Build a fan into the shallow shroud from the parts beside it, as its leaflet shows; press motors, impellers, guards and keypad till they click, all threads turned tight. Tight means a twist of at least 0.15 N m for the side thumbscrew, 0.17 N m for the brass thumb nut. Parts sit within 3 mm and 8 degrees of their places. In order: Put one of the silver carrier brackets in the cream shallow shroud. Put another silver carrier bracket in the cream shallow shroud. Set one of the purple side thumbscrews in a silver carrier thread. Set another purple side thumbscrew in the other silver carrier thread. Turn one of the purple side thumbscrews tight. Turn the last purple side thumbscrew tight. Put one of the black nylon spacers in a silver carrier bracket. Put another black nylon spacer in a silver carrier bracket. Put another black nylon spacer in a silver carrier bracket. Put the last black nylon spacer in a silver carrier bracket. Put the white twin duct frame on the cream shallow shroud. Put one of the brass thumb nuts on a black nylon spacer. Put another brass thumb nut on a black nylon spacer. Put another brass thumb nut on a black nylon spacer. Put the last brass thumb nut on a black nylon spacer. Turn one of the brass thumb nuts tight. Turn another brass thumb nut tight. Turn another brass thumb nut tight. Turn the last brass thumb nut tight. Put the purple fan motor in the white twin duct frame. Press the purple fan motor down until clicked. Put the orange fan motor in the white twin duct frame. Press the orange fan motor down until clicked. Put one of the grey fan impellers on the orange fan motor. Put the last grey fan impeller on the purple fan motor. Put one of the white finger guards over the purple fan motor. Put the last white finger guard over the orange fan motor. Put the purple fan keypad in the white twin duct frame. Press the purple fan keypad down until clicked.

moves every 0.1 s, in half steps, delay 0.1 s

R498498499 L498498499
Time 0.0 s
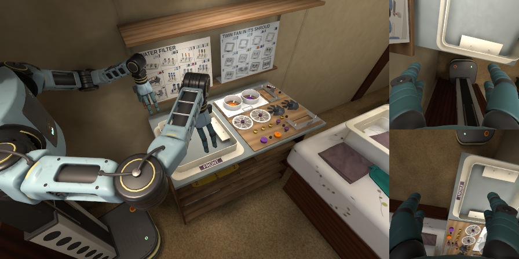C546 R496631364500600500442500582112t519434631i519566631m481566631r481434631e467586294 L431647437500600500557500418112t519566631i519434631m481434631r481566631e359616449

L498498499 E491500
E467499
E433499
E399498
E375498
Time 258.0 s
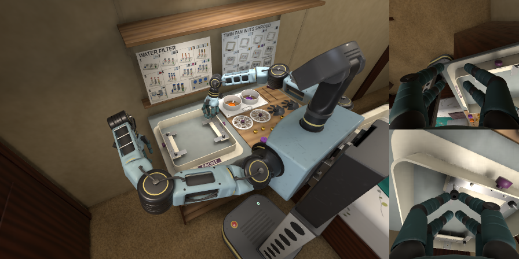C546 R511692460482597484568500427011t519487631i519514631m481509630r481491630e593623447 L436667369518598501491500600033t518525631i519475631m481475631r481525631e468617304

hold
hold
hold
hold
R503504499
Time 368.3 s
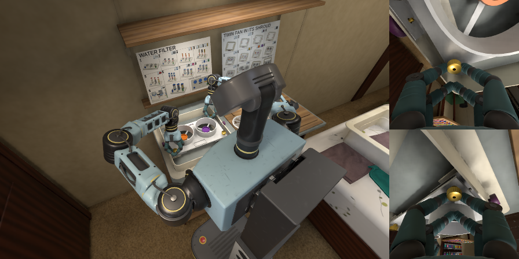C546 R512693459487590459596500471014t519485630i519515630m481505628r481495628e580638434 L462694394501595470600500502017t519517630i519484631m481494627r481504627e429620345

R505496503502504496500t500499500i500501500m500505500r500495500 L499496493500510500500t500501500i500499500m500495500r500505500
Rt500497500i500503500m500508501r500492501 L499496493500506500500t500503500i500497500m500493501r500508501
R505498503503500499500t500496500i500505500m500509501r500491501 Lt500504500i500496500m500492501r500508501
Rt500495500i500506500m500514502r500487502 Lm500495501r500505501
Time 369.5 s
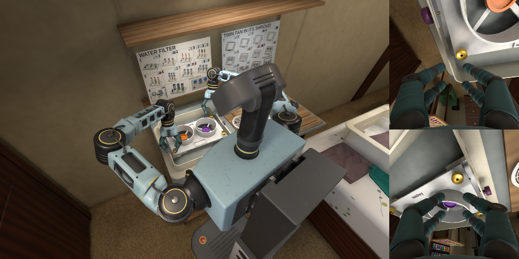C546 R512681457488593464599509490030t519477631i519523631m481524631r481476631e582634435 L458682394500597475598505520029t519523631i519477631m481477631r481523631e426614341

R478472464531412527500 L445478494521400515500e471474447
R478476464532408525500m500499500r500501500 L445482493520398513500m500501500
R479480462531406523500 L445486493520398510500
R479484462530406520500 L443490493519398507500
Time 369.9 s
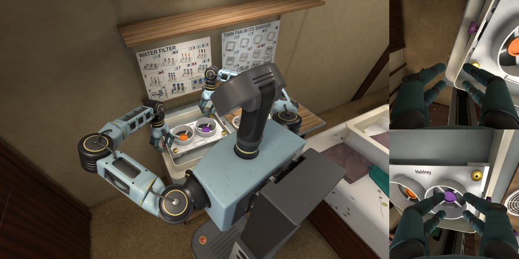C546 R508677452489596475588521542030t519477631i519523631m481524631r481476631e584632435 L449679393502599487570507571029t519523631i519477631m481477631r481523631e421609331

R478486464529406517500r500501500 L443492493518396505500
R476488463530404515500 L443494493518396500500
R477490461529404513500 L443496493519396498500e482496444
R477492461529404508500e487492503 L440496494519396494500e483498444
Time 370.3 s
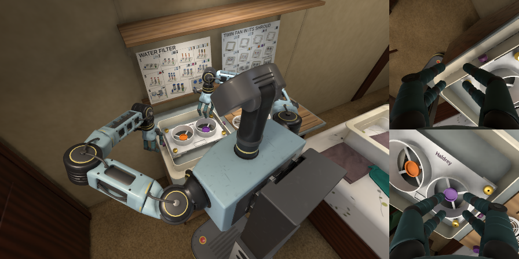C546 R504675446490599487549516586030t519477631i519523631m481523631r481477631e584631435 L439678393504600500517499599029t519523631i519477631m481477631r481523631e416608321

R479492462529404506500e485490503 L441498492518396491500e485500445
R479492462529404504500 L440498494516396486500
R477494461529404501500 L438500493515398483500
R477494461529404497500 L434502493515398479500
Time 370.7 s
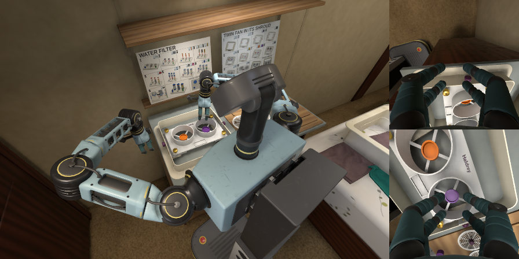C546 R501674440490600499495501600030t519477631i519523631m481523631r481477631e582630435 L429678392505599514457490590029t519523631i519477631m481477631r481523631e414608311

R475496460530402495500 L431502494516400477500
R477496461530402490500 L431504494514406476500
R476498459529404488500 L431504494513414475500
R476498459528404485500 L436506494511432479500e497510471
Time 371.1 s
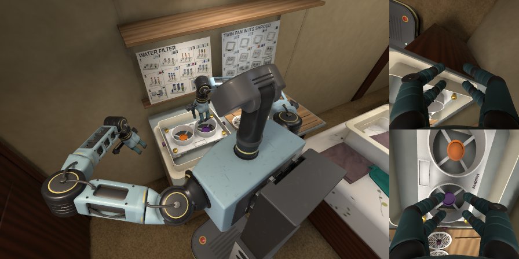C546 R496673434491599511441486580030t519477631i519523631m481523631r481477631e578629435 L418678391507596526414493551029t519523631i519477631m481477631r481523631e412612302

R474500458527404482500 L440506494508448484500e498506481
R473500455526406480500 L459504497505470491500e499504488
R473502455527408478500
R474502453525414477500
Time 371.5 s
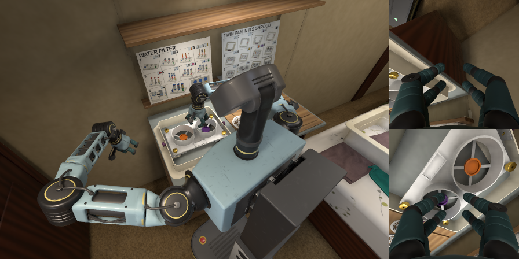C546 R492673427492597522407485533030t519477631i519523631m481523631r481477631e571627435 L408679391508594533403500524029t519523631i519477631m481477631r481523631e411613298

R473504455523422476500 L501498498
R473504455517436480500
R474504458514452482500
R482504469507470490500
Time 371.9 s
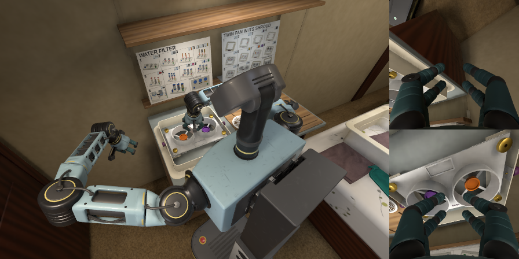C546 R487674420493595532401496489030t519477631i519523631m481523631r481477631e561624434 L408679391507594533403500523029t519523631i519477631m481477631r481523631e411614297

R493502483504486496500
hold
R503498499
hold
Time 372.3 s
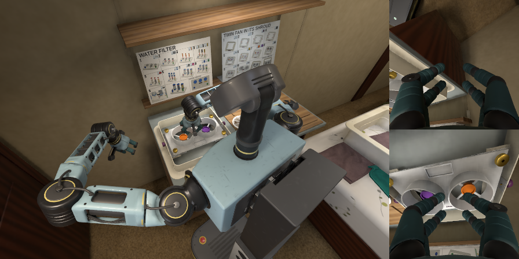C546 R485674417493594534402500479030t519477631i519523631m481523631r481477631e557624433 L408679391507594533403500523029t519523631i519477631m481477631r481523631e411614297

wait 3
R504500500 L504500500
hold
hold
L504498500
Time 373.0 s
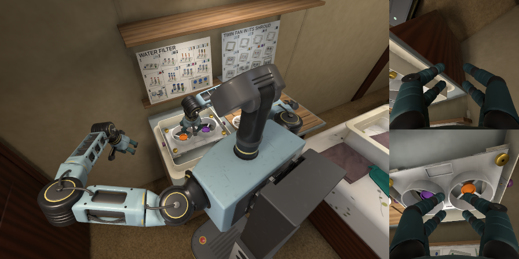C546 R485674417493594534402500480030t519477631i519523631m481523631r481477631e557624433 L408679391507594533403500523029t519523631i519477631m481477631r481523631e411614298

hold
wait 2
B500500496
B500500485
B500500469
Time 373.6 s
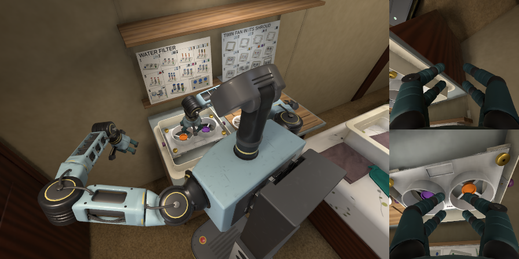C546 R486674417493594534402500480030t519477631i519523631m481523631r481477631e558624433 L408679392508594533403500524029t519523631i519477631m481477631r481523631e411614298

B501500452
B501499440
B501499431
B501499428
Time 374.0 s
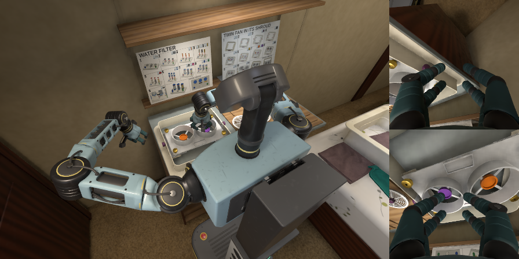C546 R500674424498594534400500494030t519477631i519523631m481523631r481477631e571624430 L420679410512594531407500537029t519523631i519477631m481477631r481523631e410614314

B501500428
B501500434
B500500443
B500500456
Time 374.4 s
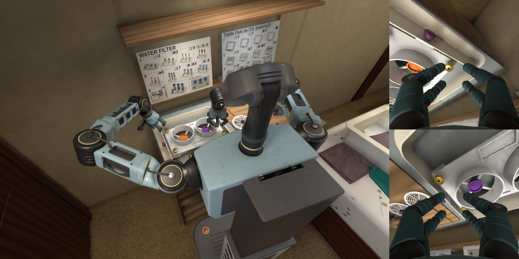C546 R522674429505594534401500514030t519477631i519523631m481523631r481477631e593624421 L441679432518594528417500555029t519523631i519477631m481477631r481523631e411614340

B500500472
hold
hold
hold
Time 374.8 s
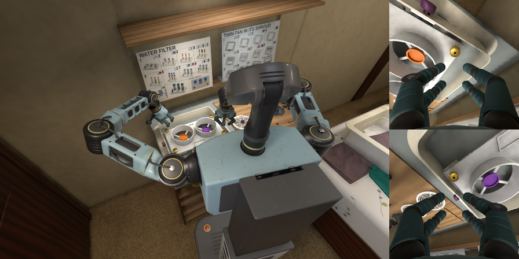C546 R530674430507594534402500521030t519477631i519523631m481523631r481477631e602624415 L449679438520594527421500561029t519523631i519477631m481477631r481523631e414614351

hold
hold
R504504498 L504500498
R506524500 L506512500
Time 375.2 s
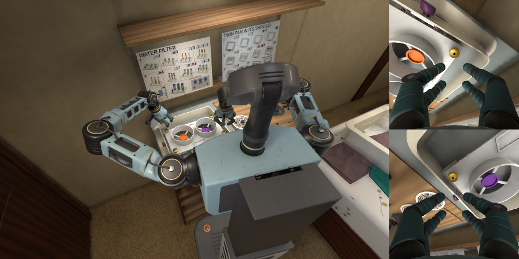C546 R530674430507594534402500521030t519477631i519523631m481523631r481477631e602624416 L448679438520594527420500561029t519523631i519477631m481477631r481523631e414614351

R508546500 L508526502
R508564500 L508538504
R506568500 L506540504
R504550500 L504528500
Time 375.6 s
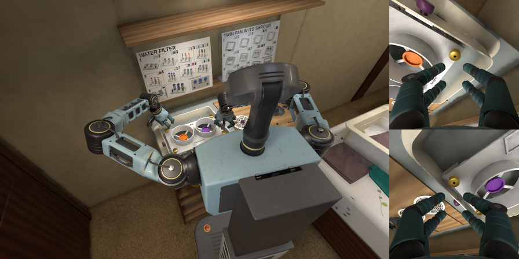C546 R530682430507594534402500521030t519477631i519523631m481523631r481477631e603626416 L449684438520594527420500561029t519523631i519477631m481477631r481523631e414615352

L502514498
hold
hold
hold
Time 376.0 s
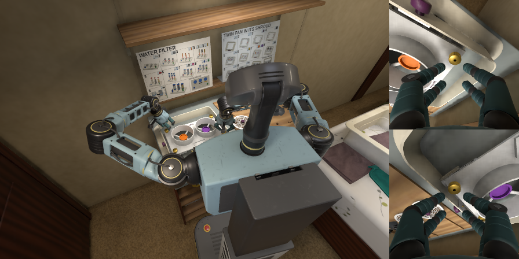C546 R531687430507594534402500521030t519477631i519523631m481523631r481477631e603629416 L449687439520594527420500561029t519523631i519477631m481477631r481523631e414616353

hold
R502514498500502500500 L502514498
R502526498t500506500i500495500m500496500r500505500 L502528498t500496500i500505500m500505500r500495500
R502534496 L500534500
R500528498500500502500t500506500m500496500r500505500 L500530500i500505500m500505500
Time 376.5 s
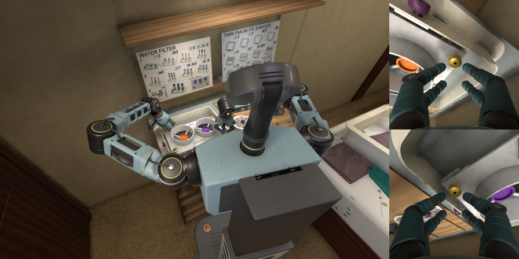C546 R531690430508594533402500522025t519480631i519521631m481521631r481479631e603630416 L449690439520594527420500561025t519521631i519479631m481479631r481521631e414616354

R502518498498504502500t500504500i500495500m500496500r500505500 L500518500502504498500t500496500i500505500m500505500r500495500
R502508498496510502500t500501500i500501500m500496501 L502508498504510496500t500499500i500504499m500504499r500497499
R504504498490526503500t500504499i500496499m500498500r500503499 L502498496508524492500t500494498i500511496m500510496r500490496
R506502498486546505500t500509497i500488496m500491497r500510496 L502496494511542489500t500489496i500518492m500517493r500483493
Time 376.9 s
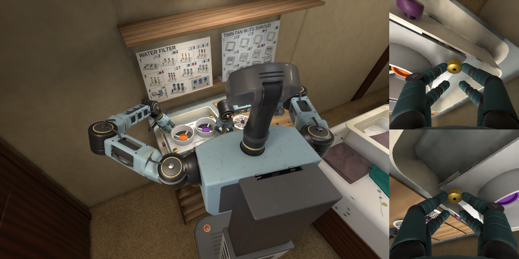C546 R531693430508594532403500525022t519482632i519520631m481517631r481484631e602632415 L449693439522594527423500563020t519519631i519482631m481485631r481516630e414618354

R510502497486574507500t500514494i500480492m500484493r500517492 L505496490513568483500t500487495i500520491m500517492r500483493
R512500495492598504500t500515494i500478491m500483492r500517492 L505494488515590479500t500486495i500521491m500513494r500487495
R511498489502618496500t500514494 L505496488511608483500m500509496r500491496
R509496484509630486500i500480492m500493497r500507497e440482507 L505496488507620488500
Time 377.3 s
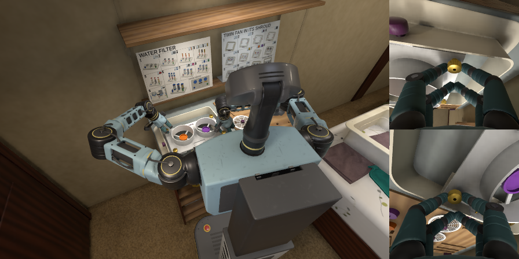C546 R532693430517597519423500564018t519484631i519518631m481507627r481495626e600634416 L450692437541589521453501588018t519517630i519484631m481495627r481506627e413623353

R507498484509636484500t500513495e438464507 L505498488502626498500
R505498484505640488500t500512495i500481492m500494497r500506497e448458505 L505498488502628506500
R503498484502640494500 L503498488502628506500e575508596
R501498486502640498500 L499498490502628504500e583506590
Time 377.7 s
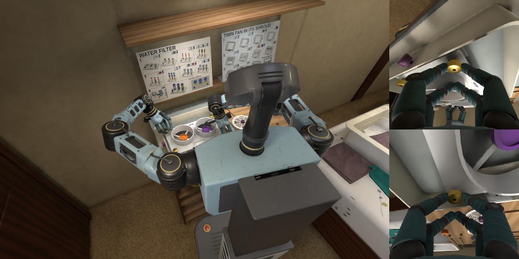C546 R533693427534594502492501600018t518484631i519518631m481507627r481495627e591630417 L450692435546588489524500597017t519517630i519483631m481495627r481506627e419626364

R499498486502640504500 L497498490500628502500
R497498484507640510500t500514494i500480491m500492496r500507496 L496498492502628502500
R495500484517640517500 L494500492506628504500
R493502484527640519500 L494500492512630507500
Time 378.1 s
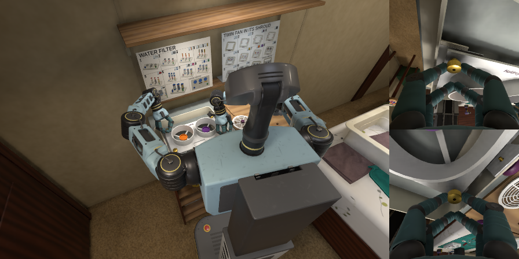C546 R532693424523595480567499574018t518484631i519518630m481507627r481495626e593631416 L449692433527588461583499556017t519516630i519483631m481495627r481506627e432627377

R489502487525640513500e567516489 L492500492522630505500
R486500493516640507500 L490500491530630502500
R486496499492640504500 L488502495534628496500
R488494507474640507500 L486502497532628492500e452470457
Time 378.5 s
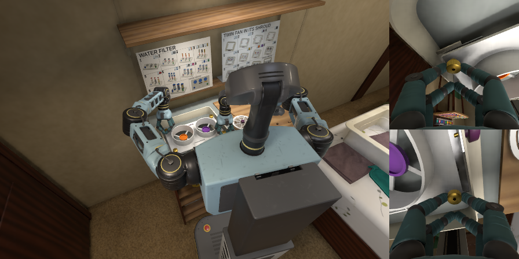C546 R529694422501599483600500502018t518484631i519518630m481507627r481495626e603633415 L446693432496593464599499485018t519516630i519482631m481495627r481506627e434624379

R491492512461638518500 L488500503516630493500
R495492514458638528500 L492498508502628502500
R499492514468638532500 L495498512493622510500
R501492512480638529500 L499496512491614514500
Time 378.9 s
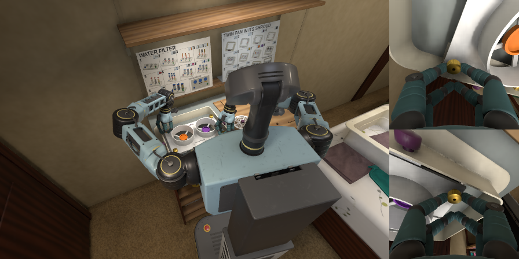C546 R527693424472592473570501429017t518484631i519518630m481507627r481495626e612638412 L444693433478596483562500421017t519516630i519482631m481495627r481506627e428620373

R501494510491634518500 L501496510495598512500
R502496508498624508500 L502498506498580508500
R502498506498606498500 L504498504500552504500
R500498504498586492500
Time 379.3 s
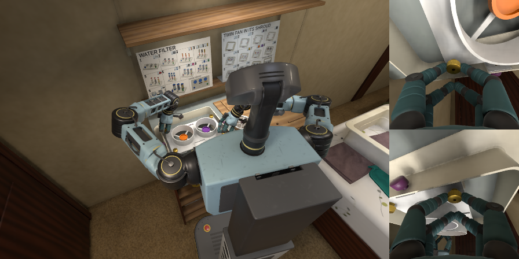C546 R526692427452588499501500400018t518484631i519518630m481507627r481495626e626639406 L443693435466594496511500401018t519516630i519482631m481495627r481506627e427619373

R500498502498556492500
hold
Lt500489496i500523490
hold
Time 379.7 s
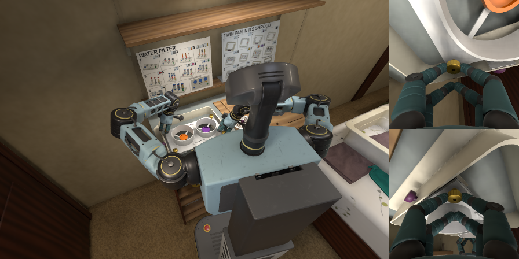C546 R526693428457589513470500405017t518484631i519518630m481507627r481495626e625639406 L443693435466594498504500400017t519516630i519482631m481495627r481506627e427618372

hold
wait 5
R502484496500496500500t500507497i499489496m500496498r500504498 L504498496500496500500t500494498i500512496m500505498r500496498
R502474494500490502500t499500500i500501500m500501500r500501500e506482500 L504496494500490500500t500501500i500501500m500499500r500499500
R502470492502474506500t500498500i500502500m500502500r500498500e510484497 L504494494500476500500t500502500i500498500m500498500r500502500
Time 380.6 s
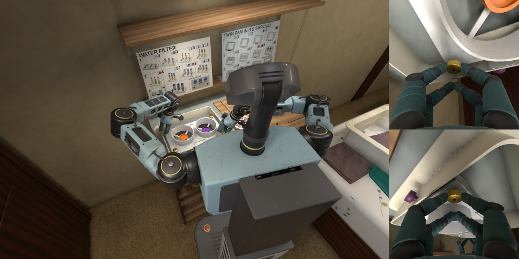C546 R526692428457590513470500404018t518484631i519518630m481507627r481495626e625639406 L443693435466594498504500400018t519516630i519483631m481494627r481506627e427618372

R503476490501454510500t500496500i500504500m500504500r500496500 L502492492500460498500t500504500i500496500m500496500r500504500
R503488490501426510500t500494500i500505500m500508501r500490501 L503488490502438494500t500506500i500495499m500490501r500509501
R502496492500402506500i500503500m500510502r500488503 L501488488505418490500t500504500i500496499m500488502r500511502
R501500490502382496500t500497500m500510503r500488503 L503492488509400486500m500489503r500511503e500502500
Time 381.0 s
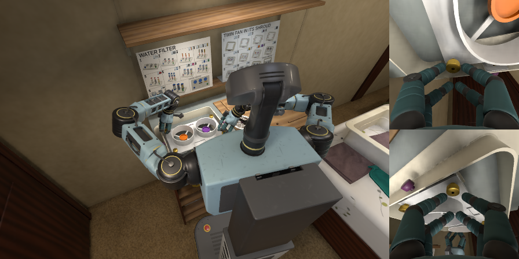C546 R527688426452588503493500400026t518480631i519522630m481512628r481491627e627637406 L443692434468594492524500403027t519521630i519478631m481490628r481511627e428619373

R501502488507370486500r500491503 L505496486509390486500i500500501m500492502
R501506484519362475500i500500501m500505502 L509494488504386494500t500500501i500501501r500505502
R503512482530360469500r500497501 L513492489494384502500i500501500m500497501r500503501
R507514482542360472500 L514486495482384509500
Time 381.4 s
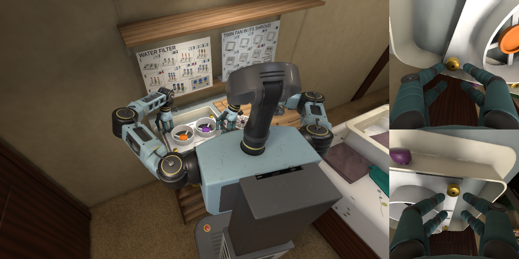C546 R527689424466591475561500420030t518477631i519523631m481521630r481479630e617637411 L445691432483597481575500434031t519523631i519476631m481479630r481521630e427619373

R513512485543362480500 L516482499469384510500
R517506489532362492500r500499500 L514484501470386506500
R520502495514360497500 L514488503474386501500
R518496503490360493500 L510494503482384499500
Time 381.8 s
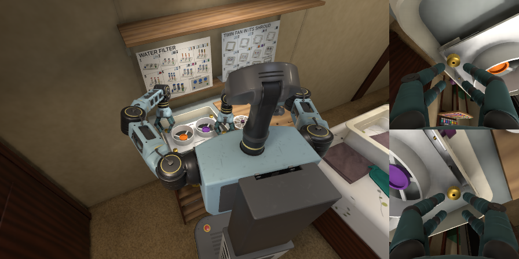C546 R529691422497598482599501490030t518477631i519523631m481522631r481478631e606634415 L447689432499592461600499497030t519523631i519477631m481477631r481522631e434622379

R514496509475360487500 L510498503488384497500
R511498513473362483500 L508498502496384498500e456500464
R507502512481360483500e430480506 L508500502500384500500
R507504510491360489500e448460505 L506498502500384500500
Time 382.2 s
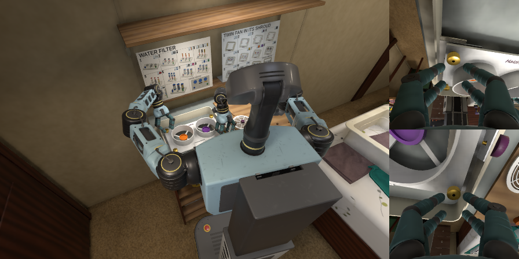C546 R532691423519596479575499566030t518477631i519523631m481523631r481477631e596633416 L449688433528588463580500560030t519523631i519477631m481477631r481522631e432625377

R505504510498360496500e470458502 L506500504500384496500
R505500512500360500500 L506500506500384494500
R503496512500360504500 L504500508500382492500
R501498514497362512500 L504498508500382496500
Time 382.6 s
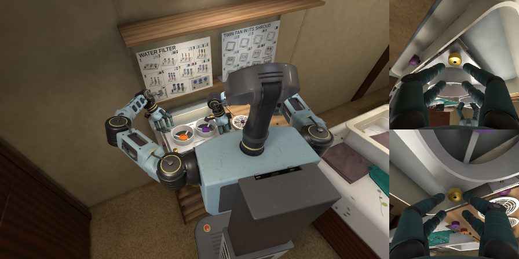C546 R533692426534594499504500600030t518477631i519523631m481523631r481477631e590627417 L450688435546588488524500597030t519523631i519477631m481477631r481522631e421624366

R499498514493362516500 L502498508500384500500
R495500512493368512500 L502498506497390510500
R493500510498376506500 L502500506491398518500
R492500504506398498500 L502508508487414519500
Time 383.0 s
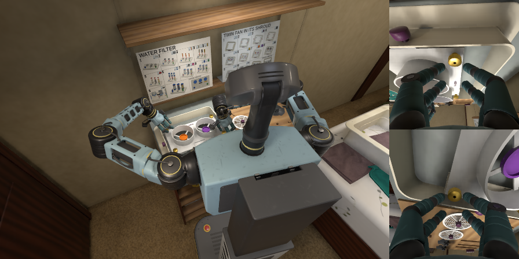C546 R532691429519596519430500572030t518477631i519523631m481523631r481477631e597624416 L450689437543588519458500591030t519523631i519477631m481477631r481522631e413622353

R492498502512420495500t501504501i500494500m500495500r500504501 L502516506487432517500t500494500i500505500m500505500r500496500e513472519
R494502498514448495500 L500522504489456511500e513482521
R498508498510470497500t500505500i500494500m500495500r500504500 L500520500494474506500t500494500m500505500r500496500e511488519
R500508496504490498500t500505500i500499500m500496500r500505500 L502514498498492502500t500500499i500505500m500505500r500496500e505498510
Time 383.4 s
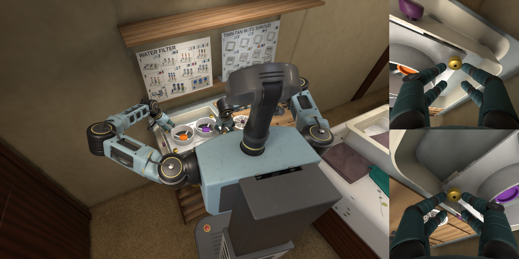C546 R531692430508595531404500527024t519479632i519519632m481520631r481480631e601623416 L450691439523593528424500565023t519519632i519480631m481480631r481520631e414618353

R504506498498506500500t500505498i500493497m500495498r500506498 L502506496502504498500t500497499i500502500m500502500r500498500
R506504498490526503500t500509496i500485494m500488495r500513495 L504500494506524494500t500492497i500508497m500508497r500492497
R508502498486548505500t500513494i500477490m500482491r500519491 L504496494511542489500t500486495i500515494m500515493r500485494
R510502497486574505500m500485493r500515493 L505496490513568483500t500484494i500519492m500518492r500482492
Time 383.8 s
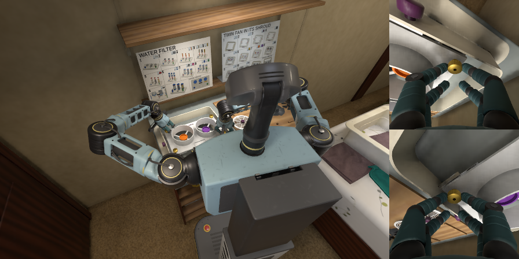C546 R531693430509595529405500530018t519483630i519518631m481510628r481490629e600624416 L450693438525593528426500567019t519518631i519483631m481487630r481514630e414619353

R512500493492598504500t500513495i500477490 L505494488513590479500m500513494r500487494
R513498489502618496500 L505494486509608482500m500507497r500493497
R511496485509630488500 L507496486505620488500i500518492
R507496482509636484500 L507496486502626498500
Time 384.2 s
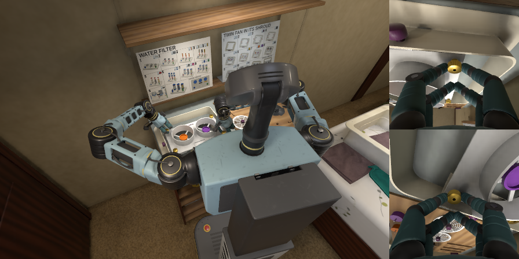C546 R532693429519597518429501571017t518484630i519517631m481506626r481494626e597625416 L450692437543588518461501592018t519517631i519484630m481495627r481506627e414623354

R505498482505638488500 L505498486502628504500
R503498482502640494500e476516501 L503498486502628504500e573508594
R503498482500640498500 L501498486502628502500
R499498482502640504500 L497498488500628502500
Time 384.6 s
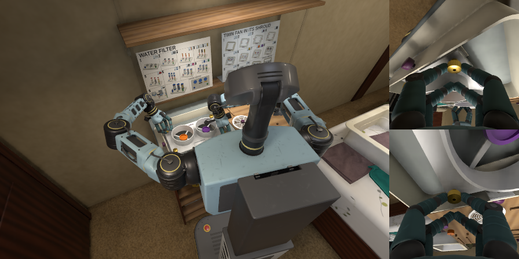C546 R533693426534594499502500600017t518484630i519517631m481506626r481494626e590628417 L450693434545588485533500594017t519517631i519484630m481494627r481506627e422626368

R497500482505638510500 L497498488502628502500
R495502482517638517500 L495498490504628504500
R493502482527638519500 L495500490510628505500
R489502483527640513500 L493500490520628505500
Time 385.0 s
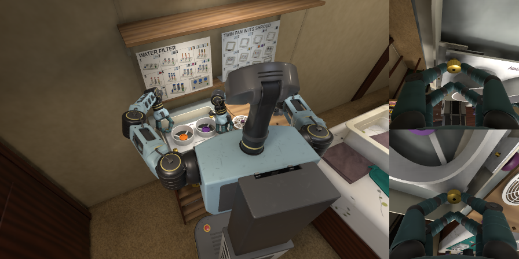C546 R532693424520596479574499567017t518484630i519517631m481506626r481494626e596631416 L449693433523589460588499547018t519516630i519483631m481494627r481506627e434627379

R487500489516640507500 L491500489530628502500t500488495i500520491e473464477
R486498497492640504500 L486502493536628496500e454466462
R486494505474640509500 L484502497532628492500e452474457
R489492509461638518500 L486500503516630493500e471484472
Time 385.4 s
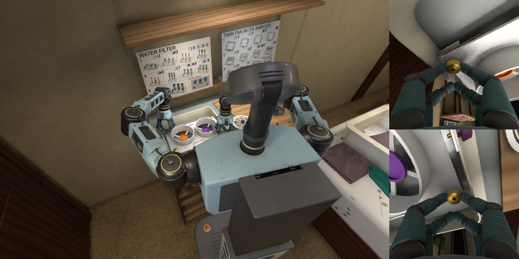C546 R529694422499598483600500492017t518483630i519517631m481506626r481494626e605632415 L446693432493594467597499475017t519515630i519482631m481494627r481506627e432622377

R493492512458638528500e580524472 L490498507502628502500e492486492
R497492512468638532500 L495496510493622510500
R499494512478638529500 L497496510491612514500t499488496i500521491
R499496510491634520500 L499496510493598512500
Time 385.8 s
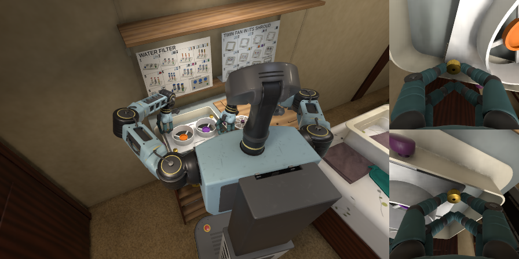C546 R527693424468591474563500422017t519483630i519517631m481506626r481494626e616635411 L444693433476596485554500416018t519516630i519482630m481494627r481506627e428619373

R500498508498624508500 L502498508498580508500
R500498506498606498500 L502498504500552504500
R500500506498586492500
R500500504498556492500
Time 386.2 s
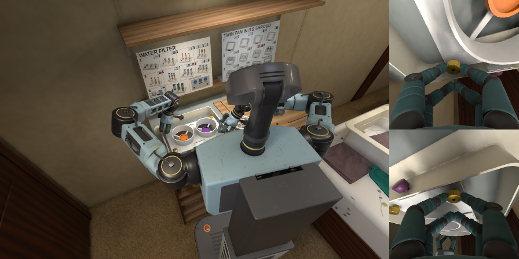C546 R526692426452588503494500400017t518483630i519517631m481506626r481494626e627635406 L443693435466594497508500400018t518516630i519482630m481494627r481506627e427618372

hold
hold
hold
hold
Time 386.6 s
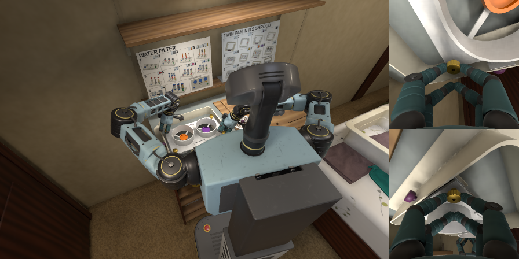C546 R526693427457589513470500405017t518483630i519517631m481506626r481494626e625634407 L443693435465594498504500400018t518516631i519482630m481494627r481506627e427618372

R502486498500496500500t500510497i499483494m500494498r500506498 L502496498500496500500t500491497i500516494m500505498r500495498
R502474496500490502500t500503499i500494498m500498499r500502499 L502496496500492500500t500497499i500506498m500502499r500498499
R502470494502474506500t500499500i500501500m500501500r500499500 L502494496500478500500t500501500i500499500m500499500r500501500
R502476492501454510500t500497500i500503500m500503500r500497500 L502490492500462498500t500503500i500497500m500497500r500503500
